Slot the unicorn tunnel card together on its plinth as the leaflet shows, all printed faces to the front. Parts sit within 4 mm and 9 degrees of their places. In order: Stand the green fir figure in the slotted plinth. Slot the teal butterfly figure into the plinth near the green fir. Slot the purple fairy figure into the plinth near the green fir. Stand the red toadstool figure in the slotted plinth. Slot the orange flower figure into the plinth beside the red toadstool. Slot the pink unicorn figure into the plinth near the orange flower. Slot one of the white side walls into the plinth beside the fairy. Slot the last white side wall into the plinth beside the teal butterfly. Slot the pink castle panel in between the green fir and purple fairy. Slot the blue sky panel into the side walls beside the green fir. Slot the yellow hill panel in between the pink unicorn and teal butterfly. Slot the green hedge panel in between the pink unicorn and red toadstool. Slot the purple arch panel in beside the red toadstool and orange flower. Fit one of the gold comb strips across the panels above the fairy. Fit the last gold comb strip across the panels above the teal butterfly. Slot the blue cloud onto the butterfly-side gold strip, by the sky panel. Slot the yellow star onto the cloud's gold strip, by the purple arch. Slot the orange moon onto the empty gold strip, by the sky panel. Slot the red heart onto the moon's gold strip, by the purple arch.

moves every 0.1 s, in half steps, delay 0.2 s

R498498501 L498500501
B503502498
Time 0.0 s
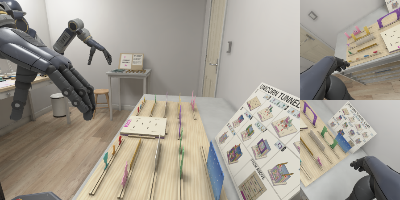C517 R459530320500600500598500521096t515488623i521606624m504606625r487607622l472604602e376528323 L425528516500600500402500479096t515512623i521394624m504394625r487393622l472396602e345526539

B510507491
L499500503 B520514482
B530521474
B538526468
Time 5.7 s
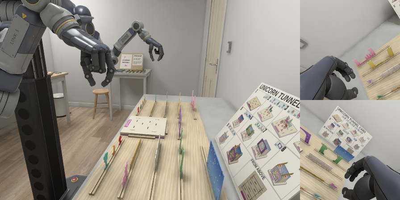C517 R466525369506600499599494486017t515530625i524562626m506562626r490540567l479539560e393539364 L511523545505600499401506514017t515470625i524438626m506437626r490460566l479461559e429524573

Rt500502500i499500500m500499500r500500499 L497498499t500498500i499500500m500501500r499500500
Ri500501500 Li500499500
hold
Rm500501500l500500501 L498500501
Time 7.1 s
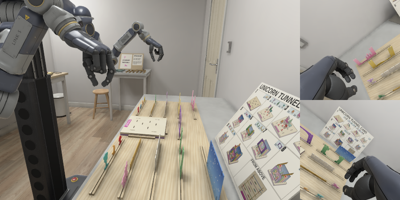C517 R465529370506600499599494486014t515532625i524561625m507561625r490540566l478539560e393541364 L511526545506600499401506514013t515468625i524439625m506439625r491460566l479461559e428526574

R498548501e495548509 L498548501e497546497
R498546501e495546509 L497546499e497546497
R498536501e500538500 L497536499e500540500
R498534501e501536497 L498534501e501536502
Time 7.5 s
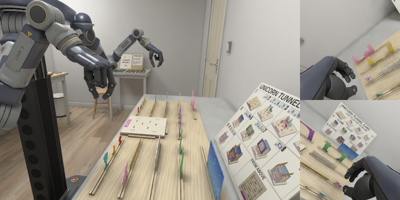C517 R466539370506600499599494486014t515532625i524561625m507561625r490540566l478539560e392551365 L511537545505600499401506514013t515468625i524439625m506439625r491460566l479461559e428536573

R497538499e498540501 L498536501e500538500
R497538499e500540500 L498536501e500538500
R498536501e501538497 L497534499e503538501
R498536501e502538499 L497536499e500538500
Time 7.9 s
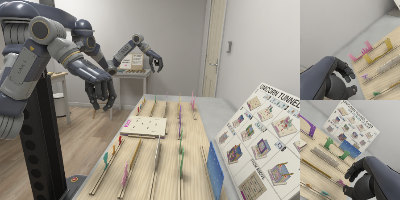C517 R465547370506600499599494486014t515532625i524561625m507561625r490540566l478539560e392559365 L511544546506600499401506514013t515468625i524439625m506439625r491460566l479461559e428544573

R498536501e500538500 L497536499e500538500
R497536499e500538500 L498536501e500538500
R497538499e500538500 L498538501e500538500
R498536501e501538497 L498536501e501538502
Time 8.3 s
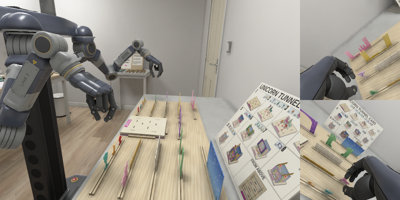C517 R465556370506600499599494486014t515532625i524561625m507561625r490540566l478539560e392568365 L511553546506600499401506514013t515468625i524439625m506439625r491460566l479461559e428553573

R498536501e501538497 L498536501e503538501
R498536501e501538497 L499536498e503538501
R497538499e500540500 L497538499e500540500
R497538499e500540500 L497538499e500540500
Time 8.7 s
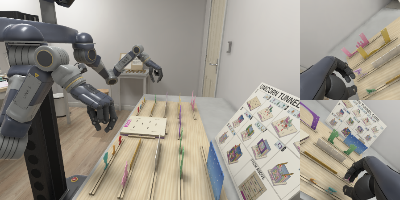C517 R465564370506600499599494486014t515532625i524561625m507561625r490540566l478539560e393576365 L511561545506600499401506514013t515468625i524439625m506439625r491460566l479461559e428561573

R497538499e500540500 L498536501e500540500
R498538501e500538500 L498536501e500538500
R498534501e501536497 L498534501e501536502
R498528501e505532491 L497528499e503532503
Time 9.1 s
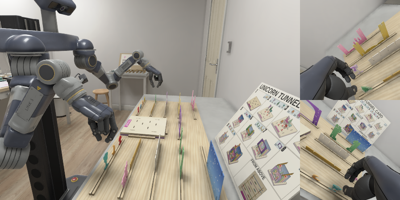C517 R465573370506600499599494486014t515532625i524561625m507561625r490540566l478539560e392585365 L511571546506600499401506514013t515468625i524439625m506439625r491460566l479461559e428570573

R498518501e506522489 L497518499e506524504
R499506498e504510494
Re502504499
hold
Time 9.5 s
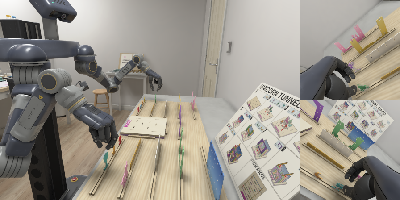C517 R466577370506600499599494486014t515532625i524561625m507561625r490540566l478539560e394590363 L511574545506600499401506514013t515468625i524439625m506439625r491460566l479461559e429575574

hold
hold
R498520501 L501530502501500497500
R499538503 L503558501501502497500
R500540500499502498500 L500564500
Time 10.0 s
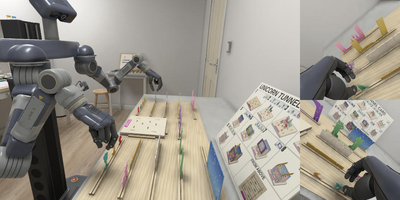C517 R466580370506600499599494486014t515532625i524561625m507561625r490540566l478539560e393591365 L511579546506600499401506514013t515468625i524439625m506439625r491460566l479461559e427577573

R500536500 L500554500
R498524501 L498536501
R497512499 L498520501
R497506499 L498508501
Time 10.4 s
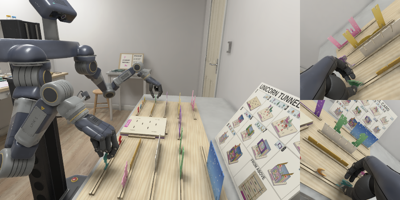C517 R466586370506600499599494485014t515532625i524561625m507561625r490540566l478539560e389597373 L511588546506600499401506515013t515468625i524439625m506439625r491460566l479461559e422585568

hold
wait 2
Rt500506500i500495500m500495500 Lt500495500i500505500m500505500
hold
Rt500506500i500495500m500494500 Lt500495500i500505500m500506500
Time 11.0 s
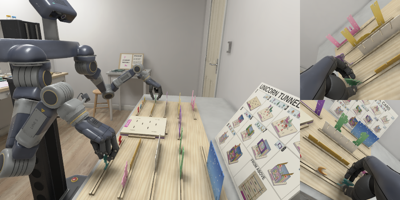C517 R466587370506600499599494485014t515533625i524561625m507561625r490540566l478539560e389598374 L511590546507600499401507515013t515467625i524439625m506440626r491460566l479461559e422585568

Rt500505500i500495500m500494500 Lt500495500i500505500m500506500
Rt500505500i500495500m500494500 Lt500495500i500505500
Rt500502499i500499499m500498499 Lt500497499i500503499m500501499
Rt501508497i499498499m499497498r500500499l501500499 Lt500494498i499502499m500503498r500500499
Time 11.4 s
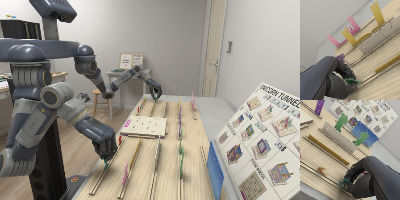C517 R466587370506600499599494485000t515539625i524554626m507553626r490540566l478539560e389598374 L511589546507600499401507515000t515461625i524446626m506447626r491460566l479461559e422585568

Rt501513495i499496498m499495497r500500497l501500497 L499500498t501489496i499503498m500505497r500500497l500500497
Rt501513495i499494498m499494497 Lt501487495i498505498m500506497
Rt501513495m500493496r500500497l501500497 Lr499500497
Ri498494498r500500497 Li499506498m499507497r499500497l501499498
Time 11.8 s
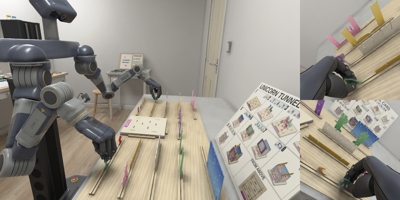C517 R466587370506600499599494485000t515541624i524554625m506553626r490540564l479539558e389598374 L511590546507600499401507515000t515460624i524447625m506447625r491460564l479461558e422585568

Rl500500498 Lr500500497l501499498
Rr500500497l500500498 Lr500500497l501499498
Lr500499497l500500498
Rr500501497l500501498
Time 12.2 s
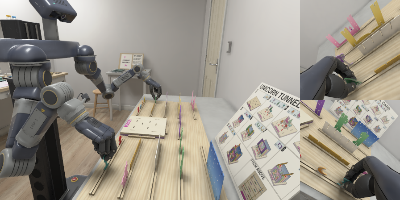C517 R466587370506600499599494485000t515541624i523553625m507553625r490540561l479540555e389598374 L511590546507600499401507515000t515460624i524447625m506448625r490460561l479460555e422585568

L498490501r500499497l500500498
L498472501e511480515
Rr500501498l500501498 L497466499e514476518
L498474494r500499499l500499499
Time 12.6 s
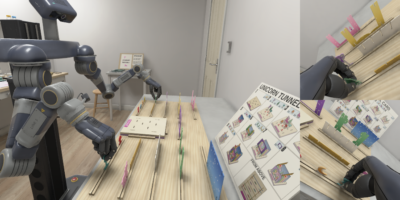C517 R466587370506600499599494485000t515541624i523553625m507553625r490541558l478540553e389598374 L511588546506600499401506515000t515460624i524447625m506448625r490459557l479460552e423583569

L497480477
Rr500502499 L498476453
L497474430
L495478411
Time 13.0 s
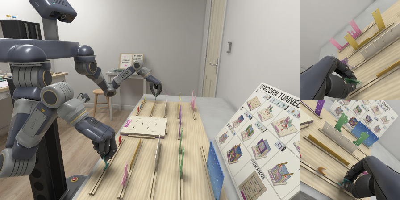C517 R466587370506600499599494485000t515541624i523553625m507553625r490542556l478541551e389598374 L511582542507600499401507514000t515460624i524447625m506448625r490458556l478459551e427581570

L496484402e553484486
L496488398e557482480
L496490398e562484472
L496494398e563484465
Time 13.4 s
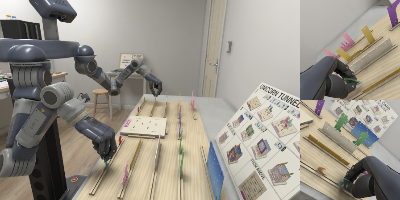C517 R466587370506600499599494485000t515541624i523553625m507553625r490543556l478541551e389598374 L511578522507600500401507514000t515460624i524447625m506448625r490458556l478459551e438577567

L496496398e563484458
L494498398e562482452
L495498400e561482444
L497500399e559482438
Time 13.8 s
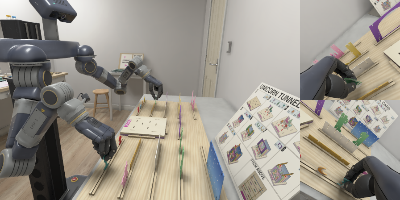C517 R466587370506600499599494485000t515541624i523553625m507553625r490543556l478541551e389598374 L510577499506600500401506515000t515460624i524447625m506448625r490458556l478459551e453573558

L496502398e554482432
L494504398e548482428
L495506400e541484426
L495508400e535484423
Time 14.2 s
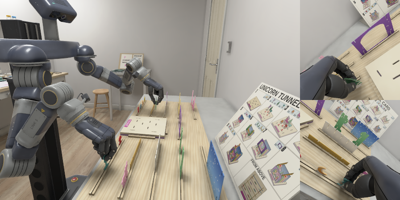C517 R466587370506600499599494485000t515541624i523553625m507553625r490543556l478541551e389598374 L509578473506600500401506514000t515460624i524447625m506448625r490458556l478459551e465569543

L495512406e527486426
L496516419497500499500e517492437
L496516445
L496510476
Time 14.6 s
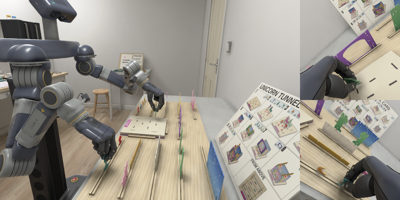C517 R466587370506600499599494485000t515541624i523553625m507553625r490543556l478541551e389598374 L509581452506600500401506514000t515460624i524447625m506448625r490458556l478459551e471566527

L498506496
L499506503
L499506503
hold
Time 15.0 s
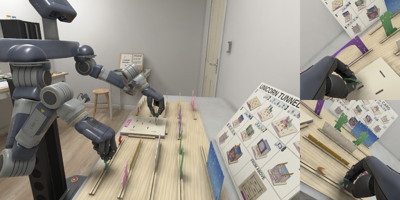C517 R466587370506600499599494485000t515541624i523553625m507553625r490543556l478541551e389598374 L509582449507600499401507514000t515460624i524447625m506448625r490458556l478459551e471567524

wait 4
L499498503
hold
L497498503
L497498503
L499498503
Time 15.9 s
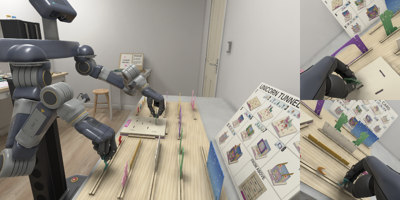C517 R466587370506600499599494485000t515541624i523553625m507553625r490543556l478541551e389598374 L509583449507600499401507514000t515460624i524447625m506448625r490458556l478459551e471567525

hold
L499504503501502497500
L499508503502506495500
L499508503
L499506503
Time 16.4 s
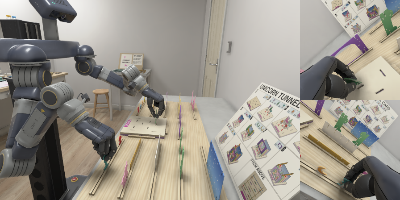C517 R466587370506600499599494485000t515541624i523553625m507553625r490543556l478541551e389598374 L509584450509600500402509517000t515460624i524447625m506448625r490458556l478459551e470568526

hold
hold
L498500501499500498500
hold
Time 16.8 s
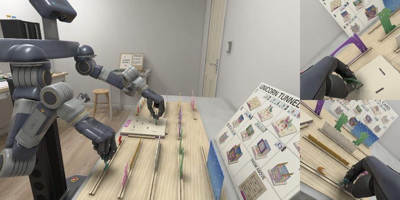C517 R466587370506600499599494485000t515541624i523553625m507553625r490543556l478541551e389598374 L509585450509600500402509517000t515460624i524447625m506448625r490458556l478459551e470569526

hold
hold
L499502503
L499506503
L498510501
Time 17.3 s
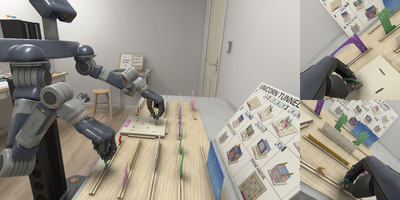C517 R466587370506600499599494485000t515541624i523553625m507553625r490543556l478541551e389598374 L509585450509600499402509517000t515460624i524447625m506448625r490458556l478459551e470569526

L498508501
L498506501
hold
hold
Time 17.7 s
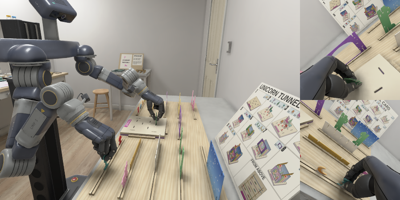C517 R466587370506600499599494485000t515541624i523553625m507553625r490543556l478541551e389598374 L509587449510600499402510517000t515460624i524447625m506448625r490458556l478459551e469570526

L497500503
hold
R499496503 Lt501491497i499504498m500505497r500499500
R499486503 Lt500497499i500501499m500502499
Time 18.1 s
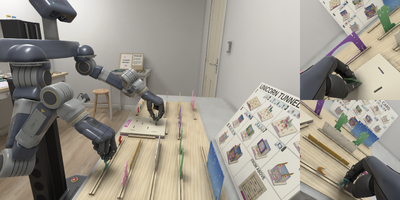C517 R466587370506600499599494485000t515541624i523553625m507553625r490543556l478541551e389598374 L509587450510600499402510517000t515460624i524447625m506448625r490458556l478459551e469570527

R499476503 Lt500501500i500499500m500499500r500501500
R499474503e508480468 Lt500502500i500498500m500498500r500501500
R500474504 Lt500503500i500497500m500497500
R501478508 L498496501t500504500i500496500m500496500
